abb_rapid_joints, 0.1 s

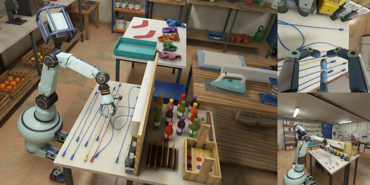R joints 9 -3 95 -26 54 122, 506 -165 141, 30 -43 -85, -52 -82 23, 20, tips 0 -18 133, 15 9 132, -16 9 133. Torso joints 30. Base. Camera 792 -1214 1165, -9 79 -60, 98 17 8
MoveAbsJ [9.0,-3.3,95.1,-25.5,54.3,121.9], vmax, fine, tool0;
g_MoveTo 19.7;
Set_thumb [0.0,-18.1,132.8];
Set_index [15.3,8.6,132.4];
Set_middle [-15.5,9.0,132.7];
Set_torso [29.6];
Set_base [0.0,0.0,0.0];

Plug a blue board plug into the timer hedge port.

MoveAbsJ [12.5,2.7,89.6,-27.6,60.0,132.3], vmax, fine, tool0;
g_MoveTo 19.9;
Set_thumb [0.0,-18.4,132.7];
Set_index [15.3,8.6,132.5];
Set_middle [-15.3,8.9,132.6];
Set_base [0.2,0.0,0.0];
